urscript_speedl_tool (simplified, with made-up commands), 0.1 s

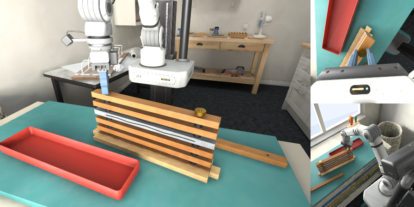R -155 213 521, -1 100 -1, -17 0 99, 27. Base. Camera 429, 0 45 89, 100 -1 0

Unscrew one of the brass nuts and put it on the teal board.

speedl(in_tool([-0.007, -0.002, -0.001, -0.02, -0.08, -2.16]), a=5)
rq_move(255)
set_base([0.000, 0.000, 0.00])
